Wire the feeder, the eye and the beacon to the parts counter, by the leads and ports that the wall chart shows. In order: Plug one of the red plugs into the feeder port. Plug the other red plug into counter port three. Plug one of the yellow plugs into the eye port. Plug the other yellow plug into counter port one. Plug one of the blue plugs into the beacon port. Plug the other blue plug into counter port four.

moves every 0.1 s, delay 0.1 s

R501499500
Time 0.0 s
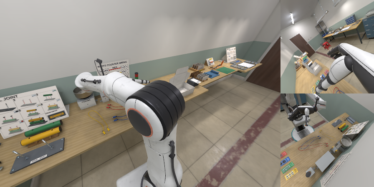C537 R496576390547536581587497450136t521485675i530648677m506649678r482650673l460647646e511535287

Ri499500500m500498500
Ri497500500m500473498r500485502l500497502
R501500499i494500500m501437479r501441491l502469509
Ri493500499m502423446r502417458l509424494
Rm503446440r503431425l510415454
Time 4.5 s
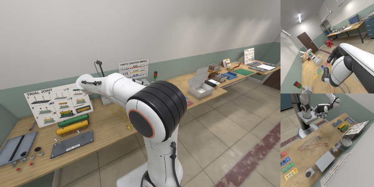C537 R496577390545536582589491455009t524545655i525589657m509562605r486557594l470556585e512535286

R501506501494490493500
R502507502493489492500
R501507502492488492500
R501508503491488493500
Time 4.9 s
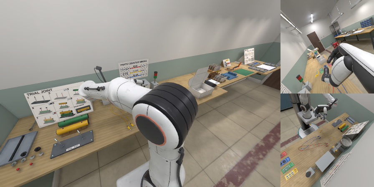C537 R496580392537539585593478470009t524545655i525589657m509562605r486557594l470556585e515534283

R501508503491488494500
R501507504490488494500
R500508503489488494500
R500508504489488495500
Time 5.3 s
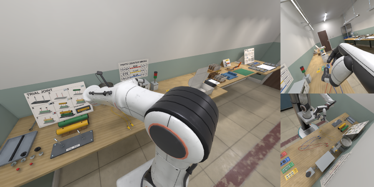C537 R495585394524549584593464494009t524545655i525589657m509562605r486557594l470556585e523533277

R501509505489488496500
R501509505488488497500
R500508505488488498500
R500509505488488498500
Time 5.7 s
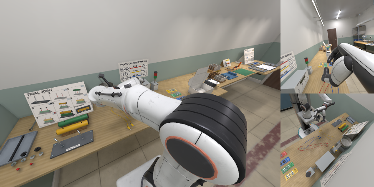C537 R494590396513562577590460517009t524545655i525589657m509562605r486557594l470556585e529533271

R501510506487489498500
R500510506487489499500
R500509507487489499500
R500510507487488499500
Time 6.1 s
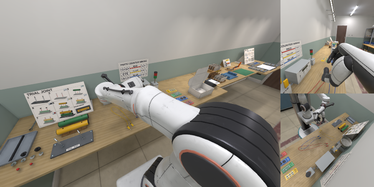C537 R493596398503576565584462540009t524545655i525589657m509562605r486557594l470556585e532534267

R500511507488488500500
R500512507488488501500
R499512507489488502500
R499512508490487502500
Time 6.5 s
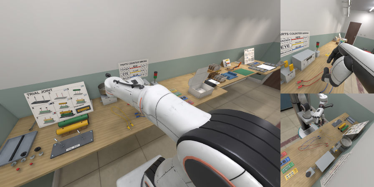C537 R492603401492587549575472560009t524545655i525589657m509562605r486557594l470556585e533534264

R500513508490486502500
R500514509491486503500
R499516509493486503500
R499518509494485503500
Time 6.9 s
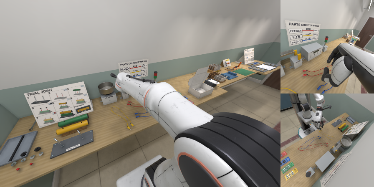C537 R490610404481592534560484578009t524545655i525589657m509562605r486557594l470556585e531534263

R499520510495484504500
R499521511497484505500
R499523511500485504500
R498524511503486504500
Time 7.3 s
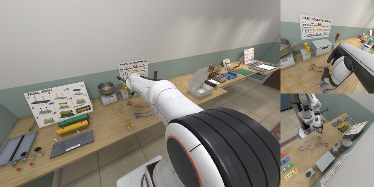C537 R488620408469593522540491591009t524545655i525589657m509562605r486557594l470556585e527534268

R498522509504489503500
R499519507505493501500
R499517506505495500500
R498517506504495500500
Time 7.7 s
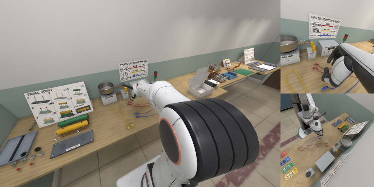C537 R487629411465591523527486595009t524545655i525589657m509562605r486557594l470556585e526533273

R498516506504495500500
R499515505504496499500
R499514505504496499500
R498513504503497498500
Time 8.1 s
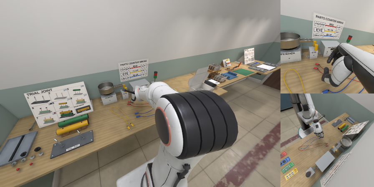C537 R486635414465590526521481596009t524545655i525589657m509562605r486557594l470556585e525533278

R498513504503498497500
R498514504504498497500
R498514505504499497500
R497519506505498495500
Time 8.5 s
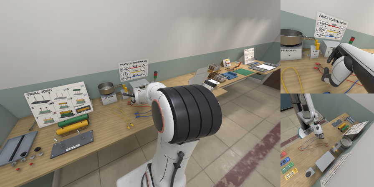C537 R484642416467590529515475596009t524545655i525589657m509562605r486557594l470556585e523534285

R495526508506496493500
R495527508506496494500
R496521506504497496500
R498512502502498497500
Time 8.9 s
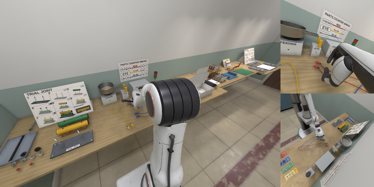C537 R483653420474590534507467594009t524545655i525589657m509562605r486557594l470556585e520536295

hold
hold
hold
hold
R497505505500500501500
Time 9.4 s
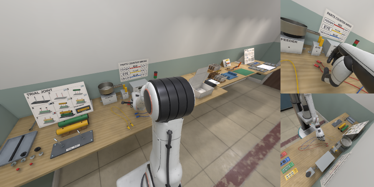C537 R483654420475590534506466594009t524545655i525589657m509562605r486557594l470556585e520536296

R493512512500499502500
R489518518501499504500
R487521522501499504500
R487522521501498504500
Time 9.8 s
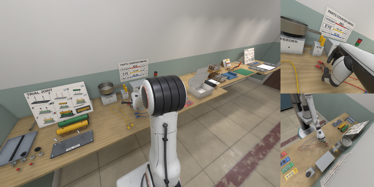C537 R479660426471589534506466594009t524545655i525589657m509562605r486557594l470556585e517541308

R489520519501499504500
R492517513501500503500
R494514507t500503500i500497500
R496513502501500501500t500502499i500498499
